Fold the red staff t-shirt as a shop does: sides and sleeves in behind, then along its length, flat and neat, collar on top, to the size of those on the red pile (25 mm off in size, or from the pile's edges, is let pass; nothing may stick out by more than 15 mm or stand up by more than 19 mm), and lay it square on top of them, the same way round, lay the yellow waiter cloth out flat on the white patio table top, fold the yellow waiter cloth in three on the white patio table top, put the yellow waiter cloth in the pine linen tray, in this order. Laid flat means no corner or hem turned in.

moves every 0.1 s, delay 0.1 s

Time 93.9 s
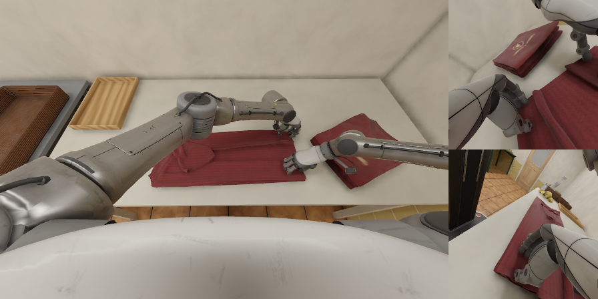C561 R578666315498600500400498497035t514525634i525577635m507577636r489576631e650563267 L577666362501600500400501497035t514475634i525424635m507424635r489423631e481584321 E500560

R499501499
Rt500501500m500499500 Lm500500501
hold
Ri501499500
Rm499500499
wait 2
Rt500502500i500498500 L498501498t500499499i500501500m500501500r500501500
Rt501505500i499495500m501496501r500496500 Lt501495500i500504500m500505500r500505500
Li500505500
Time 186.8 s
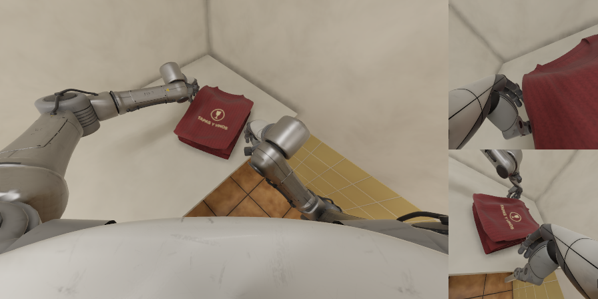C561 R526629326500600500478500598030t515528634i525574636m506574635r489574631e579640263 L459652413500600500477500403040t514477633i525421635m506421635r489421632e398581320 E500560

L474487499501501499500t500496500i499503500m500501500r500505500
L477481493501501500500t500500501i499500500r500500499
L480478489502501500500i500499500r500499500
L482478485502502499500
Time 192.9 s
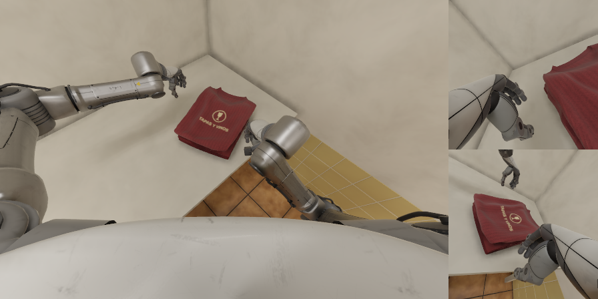C561 R526628326500600500478500598030t515528634i525574636m506574635r489574631e579640263 L448635407502600508470508405053t513484634i525415635m506415635r489414632e381572312 E500560

Lt506462498i502465494m500477503r499488501
L500499499t512436486i503449484m500453497r497464497
Lt516423467i503447472m499435481r494446485
Lt512446470m499451479r494452480
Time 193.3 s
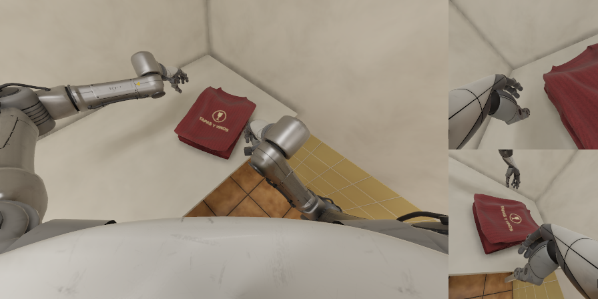C561 R526628326500600500478500598030t515528634i525574636m506574635r489574631e579640263 L447635407502600508470508405044t524424624i528363621m506367633r486378629e381571312 E500560

Lt506474480i501484486m499474484r495465477
Lt502493493i500494493m499489490
Lt501496496i500497497m499492492r499493492
L502499499r500498497
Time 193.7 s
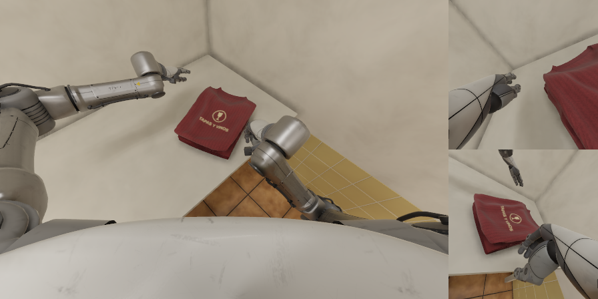C561 R526628326500600500478500598030t515528634i525574636m506574635r489574631e579640263 L447635407502600508470508405040t530398604i529346605m505337613r481344606e381571312 E500560

L505499498m500497497r500498497
L509499496r500497497
L517500493501501500500
L525500490502501499500
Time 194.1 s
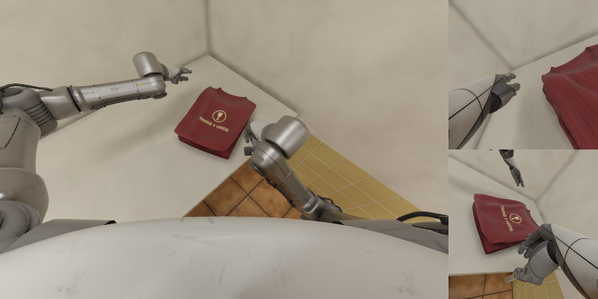C561 R526628326500600500478500598030t515528634i525574636m506574635r489574631e579640263 L451635406503600509469509405040t530396601i529345605m505334610r481343605e382573312 E500560

L532501487502501499500r500499498
L536502486r500500499
L537503486501502500500r500501500
L536503486502502500500e516511507
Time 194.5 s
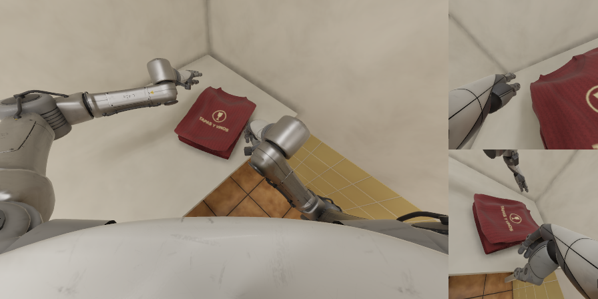C561 R526628326500600500478500598030t515528634i525574636m506574635r489574631e579640263 L466636400504599511468511406040t530396601i529345605m505334610r481343604e388579314 E500560

L537503485502502499500
L536504485502502499500
L536505484
L536504484501502500500
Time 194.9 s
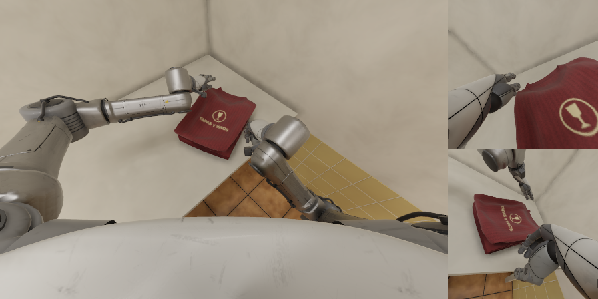C561 R526628326500600500478500598030t515528634i525574636m506574635r489574631e579640263 L482638394505599513466514407040t530396601i529345605m505334610r481344605e395585316 E500560

L535504484501502500500e520511506
L535504484501502499500e521511506
L535505484501502499500e522512505
L535506483502502500500e523513504
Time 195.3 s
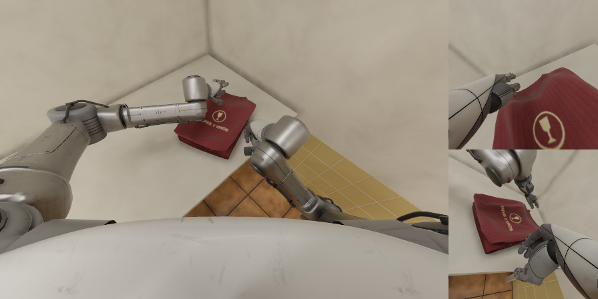C561 R526628326500600500478500598030t515528634i525574636m506574635r489574631e579640264 L497640388506599514463516408040t530396601i529345605m505334610r481344605e404590319 E500560

L535507483502502500500
L533510484501502499500
L531515485
L528519486
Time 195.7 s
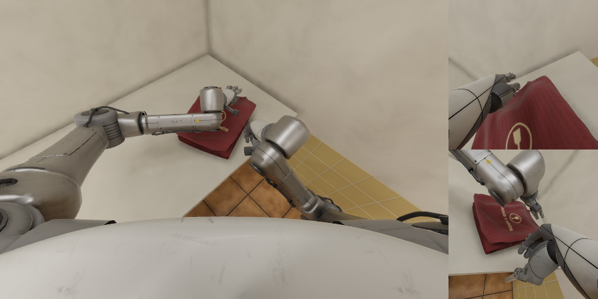C561 R526628326500600500478500598030t515528634i525574636m506574635r489574631e579640264 L511645381507598516461517409040t530396601i529345605m505334610r481344605e414597319 E500560

L521522490
L514523493e515512496
L508518495
L504510497
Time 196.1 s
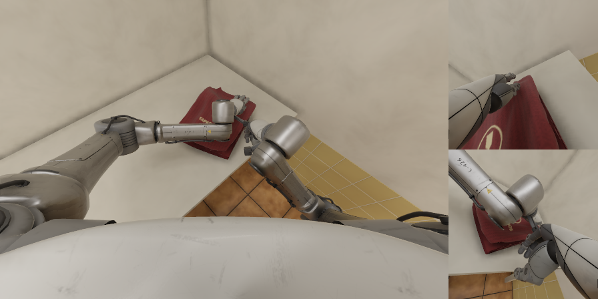C561 R526628326500600500478500598030t515528634i525574636m506574635r489574631e579640264 L518655378507598516461517409040t530396601i529345605m505334610r481344605e421603317 E500560

L502504498
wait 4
L499499499
hold
L499500499
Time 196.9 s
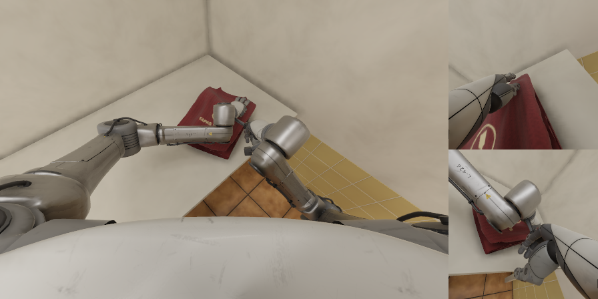C561 R526628326500600500478500598030t515528634i525574636m506573635r489574631e579640263 L519656378508598516461517410040t530396601i529345605m505334610r481344605e421604317 E500560

Rm500501500
hold
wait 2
L499502499
L499504499
